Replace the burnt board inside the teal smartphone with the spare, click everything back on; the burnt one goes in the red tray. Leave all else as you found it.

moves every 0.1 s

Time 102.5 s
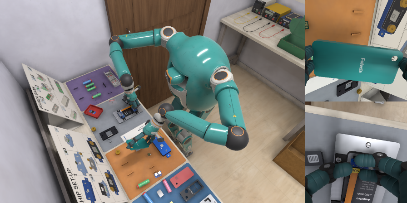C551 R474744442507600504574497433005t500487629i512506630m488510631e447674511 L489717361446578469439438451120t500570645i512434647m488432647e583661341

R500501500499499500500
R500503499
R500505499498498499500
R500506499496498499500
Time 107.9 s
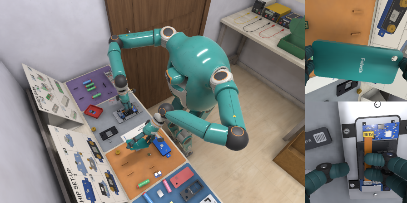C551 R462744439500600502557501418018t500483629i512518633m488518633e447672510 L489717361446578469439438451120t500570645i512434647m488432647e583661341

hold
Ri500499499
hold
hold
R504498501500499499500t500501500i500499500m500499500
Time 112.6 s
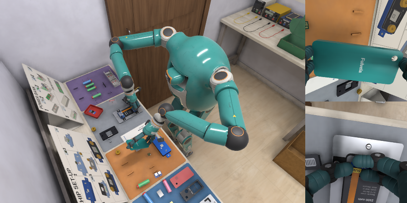C551 R474746442507600505572499431003t500488630i512504628m488513631e447675510 L489717361446579469438439451120t500570645i512434647m488432647e583661341

R500493500
R500493500
R500496500t500503499i500499500
R500498500i500498500m500498500
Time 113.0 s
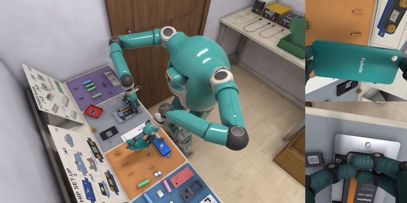C551 R474744442507600505572499431000t500493626i512503628m488505628e447674510 L489717361446578469439438451120t500570645i512434647m488432647e583661341

Rt500502500
Rt500502500
Rt500503500i500498500m500498500
Rt500503499i500497499
Rt500501500i500499500m500500501
Rt500499501i500500501
hold
Rt500499501i500501501m500502501
R501499501t500495501i500506501m500506501
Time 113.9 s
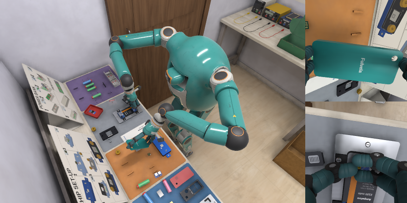C551 R474744442507600505572499431000t500493629i512503630m488505630e447674510 L489717361446578469438439451120t500570645i512434647m488432647e583661341

R501499502t500492501i500510500m500509501
R501499502i500510500m500508500
R501499501499501500500t500495500
Rm500503500
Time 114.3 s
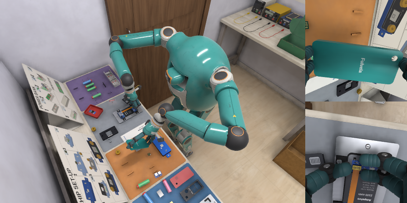C551 R474743443507600505572498431010t500486630i512513630m488513630e447674511 L489717361446578469438439451120t500570645i512434647m488432647e583661341

R500500501500500500500
Ri500501500
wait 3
R499502499
R499504498
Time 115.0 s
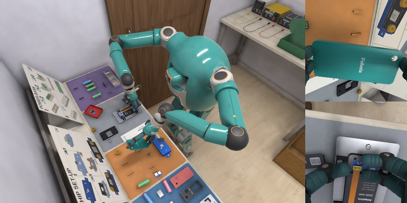C551 R474743443507600505572498431013t500484629i512514631m488514631e447674511 L489717361446578469438438451120t500570645i512434647m488432647e583661341

R499506498
R499507498499499499500
R500506499
R500503500500500500500
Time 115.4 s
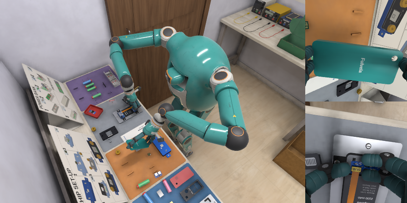C551 R474746442508600504573497431013t500484629i512514631m488514631e447676511 L489717361446578469438439451120t500570645i512434647m488432647e583661341

R500501500
hold
hold
Rt500505500i500495500m500495500
hold
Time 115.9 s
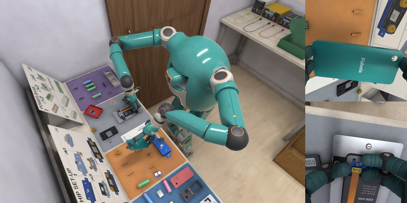C551 R474746442507600504573497431012t500485629i512514631m488514631e447676511 L489717361446578469438438451120t500570645i512434647m488432647e583661341

Rt500505500i500495500m500495500
Rt500499500i500495500m500500499
Ri500495500m500500499
R500501500i500495500
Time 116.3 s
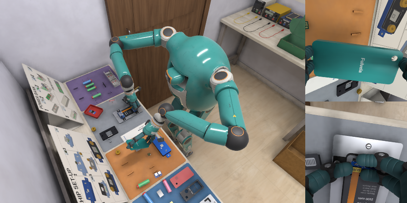C551 R474746442507600504573497431006t500487630i512508631m488513631e447676511 L489717361446578469438439451120t500570645i512434647m488432647e583661341

Rt500503498i500499498m500496498
Rt500507496i500497497m500493497
Rt500510495i500496496m500491496
hold
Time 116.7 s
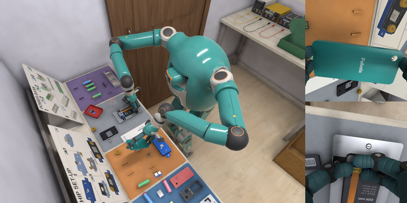C551 R474746442507600504573498431003t500488629i512503628m488513631e447676511 L489717361446578469438438451120t500570645i512434647m488432647e583661341

hold
Rm500489495
Ri500499500
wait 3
R500499500
R500497500
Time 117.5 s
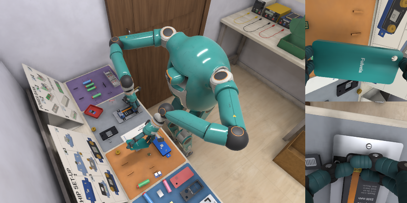C551 R474746442507600504572497431002t500488630i512501627m488513631e447676511 L489717361446578469438439451120t500570645i512434647m488432647e583661341

R501495500
R501493500t500510494i500499500m500488494
R501492499
R500496500t500506497i500498500m500495498
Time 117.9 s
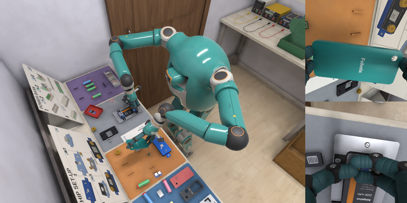C551 R474744442507600504573497431000t500494627i512501627m488504628e447674511 L489717361446578469439438451120t500570645i512434647m488432647e583661341

Ri500497500
R499499500m500497500
Rt500505497i500496499
R500500500i500496499m500496499
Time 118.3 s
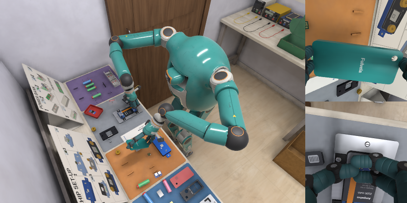C551 R474743442507600504573498431000t500495627i512501628m488503628e447674511 L489717361446578469438439451120t500570645i512434647m488432647e583661341

R500500500t500506497i500496499
Rt500503498i500498500m500499499
R500499500t500496500i500506501m500505501
Rt500490502i500512502m500511502
R500499500t500489502i500513502m500511502
Rt500492502
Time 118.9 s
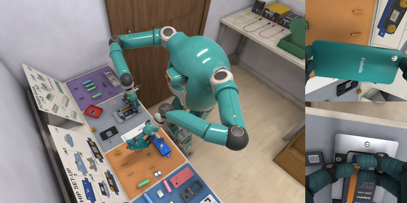C551 R474743442507600504573498431006t500487629i512510630m488511630e447674511 L489717361446578469438439451120t500570645i512434647m488432647e583661341

Rt500497501i500504501
hold
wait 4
R500501499
R500503499
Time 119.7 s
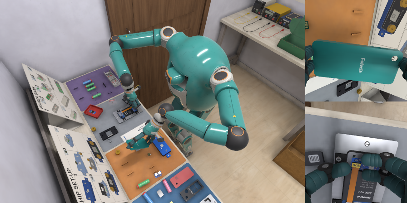C551 R474743442507600504573498431013t500484630i512514631m488514631e447674511 L489717361446578469438438451120t500570645i512434647m488432647e583661341

R501506500
R501507500
R501507500
R501506500
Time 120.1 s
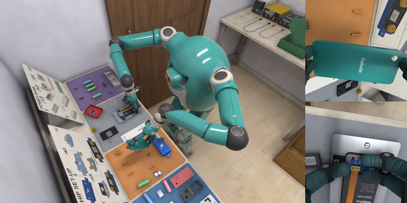C551 R474746442507600504573497431013t500484630i512514631m488514631e447676510 L489717361446578469438439451120t500570645i512434647m488432647e583661341

R501505500
hold
R500501500
Rt500500499
hold
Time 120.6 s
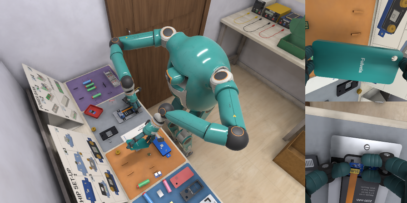C551 R474747442507600504573497431013t500484630i512514631m488514630e447676510 L489717361446578469439438451120t500570645i512434647m488432647e583661341

Lm500508502
Rt500505500i500496500m500497501
Rt500506500i500495500m500496501
Rt500503500i500495500
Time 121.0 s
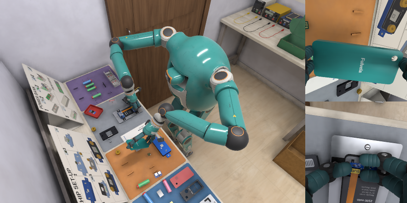C551 R474747442507600504572498431008t500486631i512511631m488512630e447676510 L489717361446578469438438451120t500570645i512434647m488432647e583661341

R500501500t500499499i500495500m500496501
Ri500495500m500501500
Ri500495500m500501500
Rt500505498i500499499m500499500
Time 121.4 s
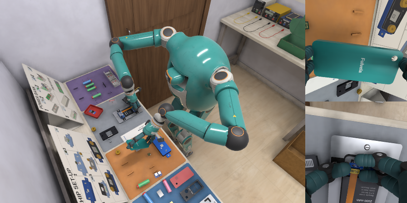C551 R474747442507600504573497431006t500485630i512506631m488511630e447676510 L489717361446578469438439451120t500570645i512434647m488432647e583661341

Rt500508496i500498497m500496498
Rt500510495i500497497m500493498
Ri500497497m500493497
R499501500i500497499m500492497
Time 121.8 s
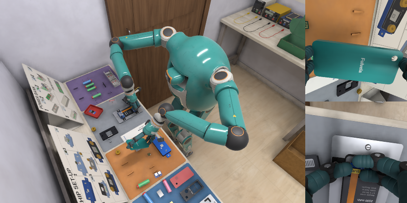C551 R474747442507600504573497431004t500487630i512503628m488511630e447676510 L489717361446578469438438451120t500570645i512434647m488432647e583661341

Rt500509494i500498499
Rm500491497
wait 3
R500500500
R499499500
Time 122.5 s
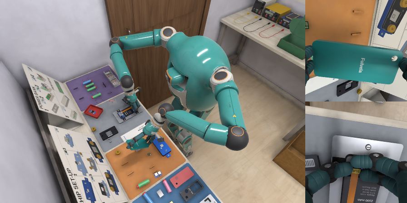C551 R474747442507600504573497431003t500487630i512502627m488511630e447676511 L489717361446578469438439451120t500570645i512434647m488432647e583661341

R499498500
R500496500
R500495500t500509494i500499500m500490495
R500494500
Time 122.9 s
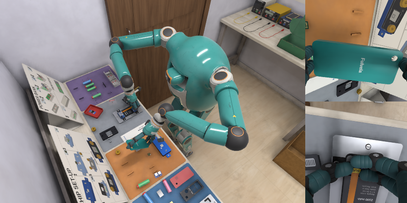C551 R474746442507600504573497431001t500488630i512501627m488512631e447676511 L488717361446578469438439451120t500570645i512434647m488432647e583661341

R500492500t500510494i500498500m500489495
R500496500
R500498500t500507497m500487493
hold
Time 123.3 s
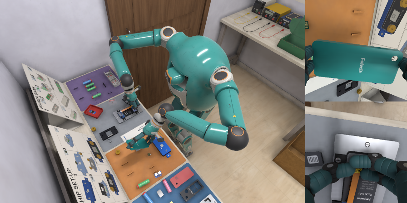C551 R474744442507600504573497431000t500490629i512500627m488513633e447675511 L489717361446578469438439451120t500570645i512434647m488432647e583661341

R500499500
hold
Rm500486491
hold
Rt500505498m500488492
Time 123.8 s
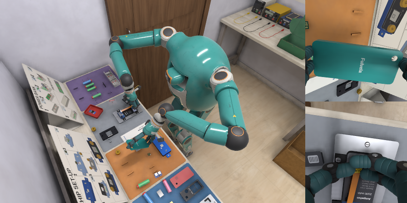C551 R474743442507600504573498431000t500490629i512500627m488512633e447674511 L489717361446578469438439451120t500570645i512434647m488432647e583661341

R500500499t500504498i500501500
R499499497t500503499i500501501m500489493
R498499494500498500500
R497500491500497500500t500502500i500501501
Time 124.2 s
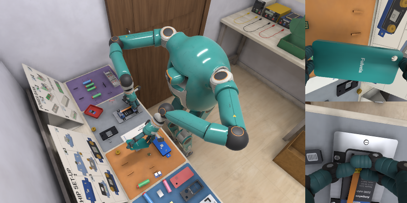C551 R473743441507600504573497432000t500490629i512501628m488512633e447674510 L489717361446578469439438451120t500570645i512434647m488432647e583661341

R496502490500498500500m500490493
R496504492500498500500
R498505495
R499505498i500501500m500491494
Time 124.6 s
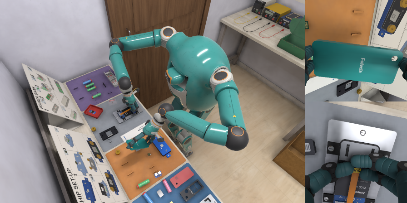C551 R472744438507600505575497434001t500489631i512502628m488512632e447676506 L489717361446578469438439451120t500570645i512434647m488432647e583661341

R500504499
R500503500
hold
Ri500501501m500492496
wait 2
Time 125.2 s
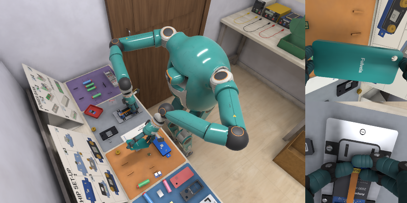C551 R472746437507600504575497434003t500488631i512503629m488511631e448676506 L489717361446578469438439451120t500570645i512434647m488432647e583661341

Rt500502499m500496498
Rt500499500i500500499m500499500
Rt500498500i500501499m500502500
Rt500497500i500503500m500503500
Rt500496500i500504500m500505500
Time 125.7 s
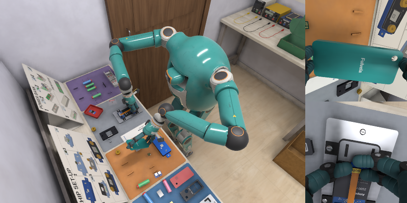C551 R472746437507600504575497434005t500486631i512505629m488513631e448676506 L489717361446578469438439451120t500570645i512434647m488432647e583661341

Rt500491501i500512501m500509500
Rt500483499i500519501m500518499
Rt500477499i500522502m500522500
Rt500478498i500517501m500516499
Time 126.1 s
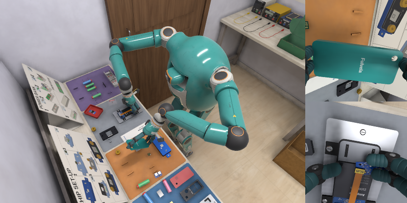C551 R472746437507600504575497434041t500469630i512523630m488531631e448676506 L489717361446578469438439451120t500570645i512434647m488432647e583661341

Rt500483499m500505500
Rt500496500m500498500
Rt500506501i500502500
R500498500t500510501
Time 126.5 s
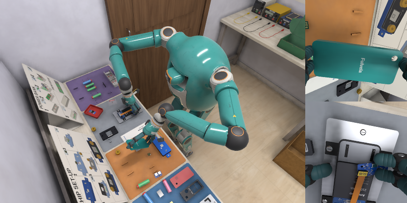C551 R472746437507600504575497434052t500462630i512530630m488532631e448676506 L489717361446578469439438451120t500570645i512434647m488432647e583661341

R500496500t500508500m500498500
R501493500499502500500m500499500
R503492500499504501500
R504493501499507502500
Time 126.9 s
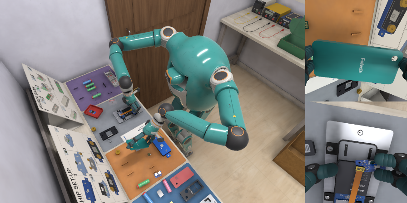C551 R473743437506600503572497431045t500468629i512530630m488531631e447675507 L489717361446578469439438451120t500570645i512434647m488432647e583661341

R505495501499509502500
R505497501498510502500
R505499501498510503500
R504502501499508502500
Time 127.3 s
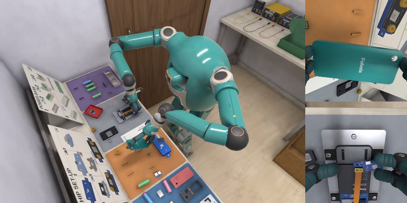C551 R474742438503600500563498422045t500468629i512530630m488531631e447674508 L489717361446578469439438451120t500570645i512434647m488432647e583661341

R503503501499505501500
R502503501500503501500
hold
hold
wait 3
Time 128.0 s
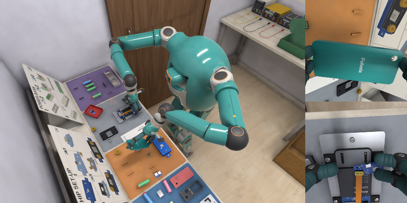C551 R475743438502600500559499419045t500468629i512530630m488531631e447675508 L489717361446578469438438451120t500570645i512434647m488432647e583661341

R500501498500498500500
R500501495500496500500
R500500492500494500500
R500500490500492500500
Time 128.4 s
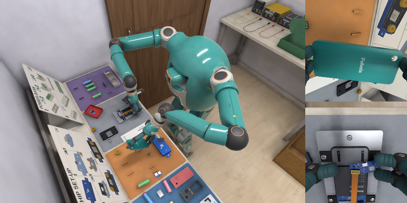C551 R475743436502600500563499422045t500468629i512530630m488531631e447675506 L489717361446578469438439451120t500570645i512434647m488432647e583661341

R500500490500491501500
R500500491500492501500
R500500494500495500500
R500500497
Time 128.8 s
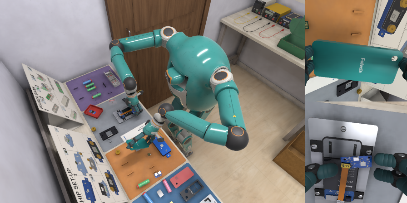C551 R475743432501600500571499430045t500468629i512530630m488531631e448675502 L489717361446578469438439451120t500570645i512434647m488432647e583661341

hold
hold
hold
R500502500500499500500
R500503500
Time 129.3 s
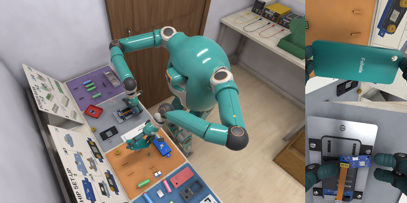C551 R475743432501600500572499431045t500468629i512530630m488531631e448675502 L489717361446578469438438451120t500570645i512434647m488432647e583661341

R500505501500499500500e500499499
R499506501
R499506500
R500505500500499501500
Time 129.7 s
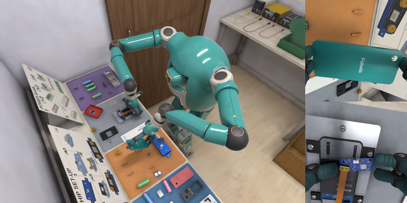C551 R475746432501600500573499431045t500468629i512530630m488531631e448676502 L489717361446578469438439451120t500570645i512434647m488432647e583661341

hold
R500502500500500500500
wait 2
Rt500506501i500496500m500496500
Ri500495500m500495500
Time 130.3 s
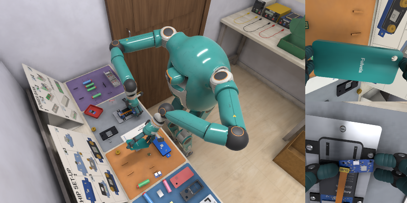C551 R475746432501600500573500432045t500468629i512530630m488531631e448676502 L489717361446578469439438451120t500570645i512434647m488432647e583661341

Rt500506501m500495500
Ri500495500m500495500
Rt500498500i500495500m500495500
Ri500495500m500494500
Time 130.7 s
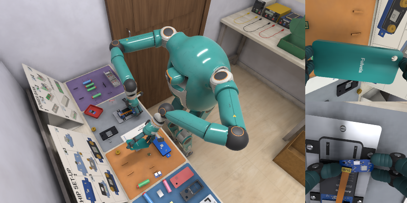C551 R475746432500600500573500432036t500472630i512525631m488526631e448676502 L489717361446578469438439451120t500570645i512434647m488432647e583661341

Ri500495500m500494500
Ri500495499m500494499
Ri500494499m500494499
Ri500494499m500494499
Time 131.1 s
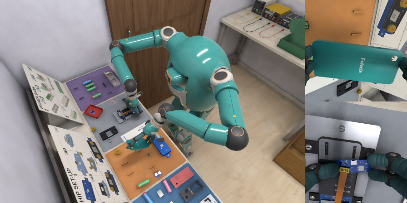C551 R475746432501600500573500432036t500469629i512521631m488523631e448676502 L489717361446578469438439451120t500570645i512434647m488432647e583661341

hold
Ri500494499m500494499
Rt500498501i500494499
Ri500494499m500494499
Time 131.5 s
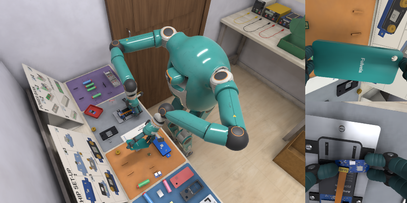C551 R475746432500600500573500432035t500468629i512518632m488521631e448676501 L489717361446578469439438451120t500570645i512434647m488432647e583661341

Rt500498501i500494499m500494499
Ri500494499m500494499
Ri500493499m500494499
Ri500493499m500494499
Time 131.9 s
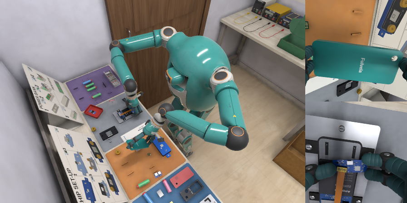C551 R475746432500600500573500432034t500465630i512514632m488517632e449676501 L489717361446578469439438451120t500570645i512434647m488432647e583661341

Ri500493499m500493499
Rt500501501i500493498
Ri500492498m500493498
Ri500493498m500492498
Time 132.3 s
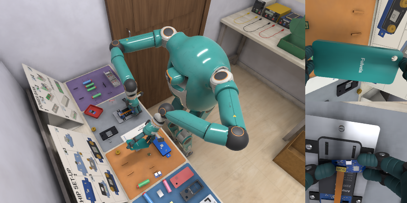C551 R475746432500600500573500432032t500464630i512510632m488516632e449676501 L489717361446578469439438451120t500570645i512434647m488432647e583661341

Rt500502501
hold
Rt500502501m500492498
hold
hold
